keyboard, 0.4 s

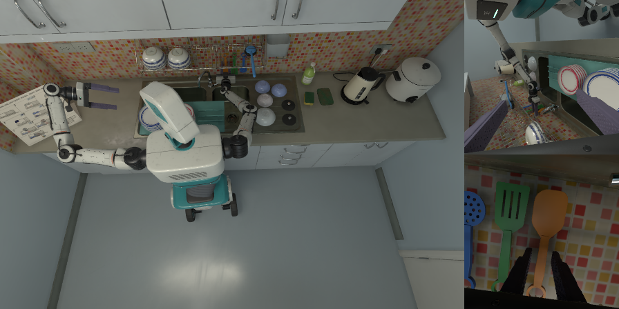R -68 1207 1217, -3 2 100, -100 0 -3, 36. L -629 952 721, 84 50 18, -49 86 -11, 128. Base. Camera 1350, -2 92 39, 100 2 0

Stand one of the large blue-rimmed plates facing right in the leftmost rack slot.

R> s5
